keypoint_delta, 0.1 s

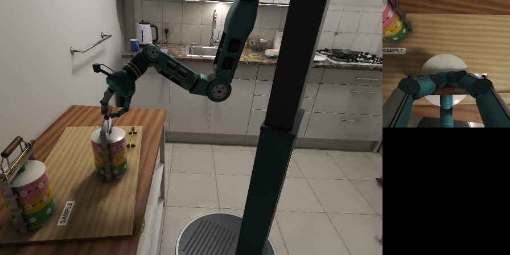R -276 381 804, -54 84 -4, 32 24 92, 8, tips 0 -6 153, 6 3 153, -22 13 152. Base. Camera 652, 2 48 88, 100 -5 0

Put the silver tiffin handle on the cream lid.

R500502500500499496503502505t500520487i475485480m522488488 B500500500
